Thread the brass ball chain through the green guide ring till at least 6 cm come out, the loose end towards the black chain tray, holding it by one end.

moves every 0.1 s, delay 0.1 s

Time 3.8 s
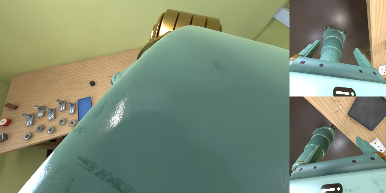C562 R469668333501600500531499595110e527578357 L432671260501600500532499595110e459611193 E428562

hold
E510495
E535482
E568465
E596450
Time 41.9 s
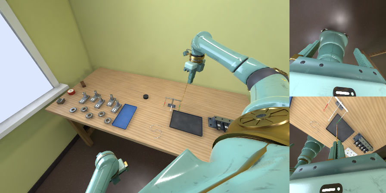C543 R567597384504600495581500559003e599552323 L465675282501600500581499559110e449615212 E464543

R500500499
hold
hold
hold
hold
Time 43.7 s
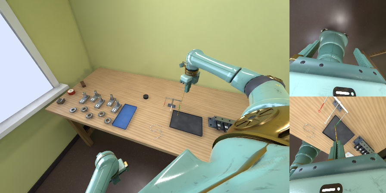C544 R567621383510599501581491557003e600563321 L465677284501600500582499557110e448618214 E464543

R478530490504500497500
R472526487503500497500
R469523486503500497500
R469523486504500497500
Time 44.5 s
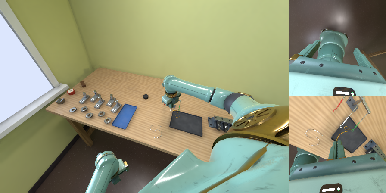C543 R542643372519597512579477557003e587579320 L465675282501600500581499559110e449615212 E464543

R486537493504499497500
R491538495503500497500
R497539498503500497500
R502539501504500497500
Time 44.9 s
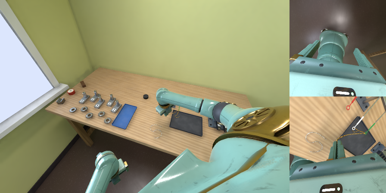C543 R538661370524596516578471556003e579588318 L465675282501600500581499559110e449615212 E464543

R506539502503500498500
R508536503
R508529503
R507520503501500500500
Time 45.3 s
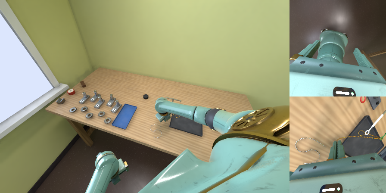C543 R540676371526595519577468555003e573594315 L465675282501600500581499559110e449615212 E464543

R505511502
R503505501
hold
hold
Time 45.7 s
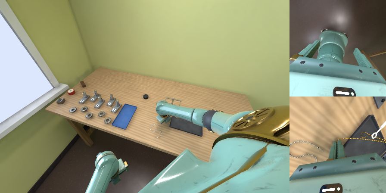C543 R542680372526595519577468555003e572595315 L465675282501600500581499559110e449615212 E464543

hold
R500500500500500500517
hold
hold
R500499500
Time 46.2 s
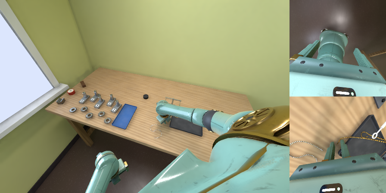C543 R542680372526595519577468555020e572595315 L465675282501600500581499559110e449615212 E464543

R500497500
R499495499
R497487497500500500505
R494476496
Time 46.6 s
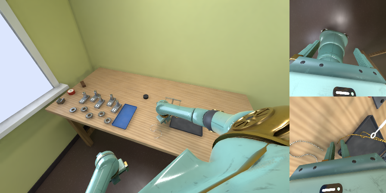C543 R541678372526595519577468555021e574594315 L465675282501600500581499559110e449615212 E464543

R492468494500500500532
R492463491
R494462487500500500530
R496463483
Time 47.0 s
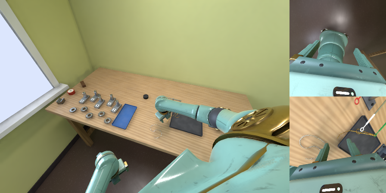C543 R538663368526595520577467555072e580589316 L465675282501600500581499559110e449615212 E464543

R498466479499500499521
R500470478
R501479482499500500504
R501488488
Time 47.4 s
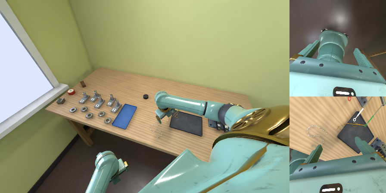C543 R537649360526594520577467555110e587584316 L465675282501600500581499559110e449615212 E464543

R501494495
R500498498
hold
hold
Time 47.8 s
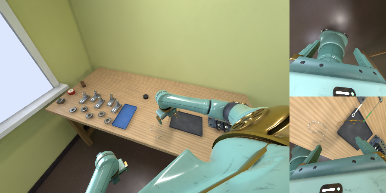C543 R538647358526595520577468555110e588584316 L465675282501600500581499559110e449615212 E464543

hold
hold
hold
hold
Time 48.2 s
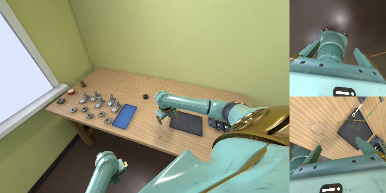C543 R538647358526595519577468555110e588584316 L465675282501600500581499559110e449615212 E464543

hold
hold
hold
hold
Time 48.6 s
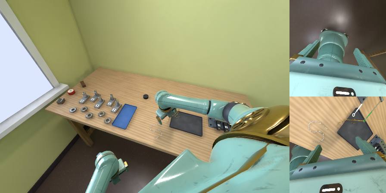C543 R538647358526595519577468555110e588584316 L465675282501600500581499559110e449615212 E464543

done
